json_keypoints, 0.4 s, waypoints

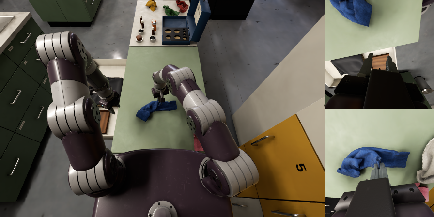R 542 17 213, 1 0 -100, 35 -94 1, 5. L 423 273 303, 1 0 -100, -91 41 -1, 40. Base. Head 0 60. Camera 11 2 1024, 50 0 -87, 0 -100 0
{"right": {"points": [540.4, 17.3, 332.5, 537.2, 28.6, 212.5, 546.0, 4.9, 212.6]}, "left": {"points": [421.8, 273.1, 423.4, 395.4, 284.9, 303.1, 450.3, 260.3, 303.7]}, "base": [0.0, 0.0, 0.000], "head": [0.000, 1.049]}

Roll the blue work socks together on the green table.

{"right": {"points": [540.3, 19.0, 334.8, 537.4, 27.6, 214.8, 544.9, 9.1, 214.9]}, "left": {"points": [422.0, 273.0, 423.3, 395.6, 284.8, 303.0, 450.5, 260.3, 303.6]}, "base": [-0.2, 0.0, 0.000]}
